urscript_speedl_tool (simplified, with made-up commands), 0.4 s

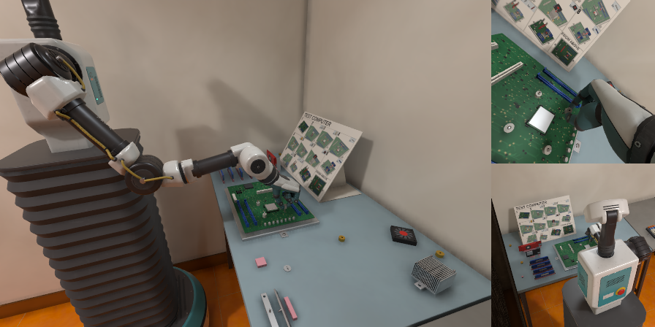R 113 451 649, 4 100 2, 95 -5 32, 1, tips 16 34 124, 16 57 125, 7 44 67, -10 41 60, -22 41 54. Base. Camera 510, -2 41 91, 100 6 0

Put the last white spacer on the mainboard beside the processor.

speedl(in_tool([-0.002, -0.001, 0.022, 0.00, 0.00, 0.00]), a=5)
rq_move(255)
set_thumb([0.000, 0.000, 0.000])
set_index([0.000, 0.000, 0.000])
set_middle([0.000, 0.000, 0.000])
set_ring([0.000, 0.000, 0.000])
set_little([0.000, 0.000, 0.000])
set_base([0.000, 0.000, 0.000])
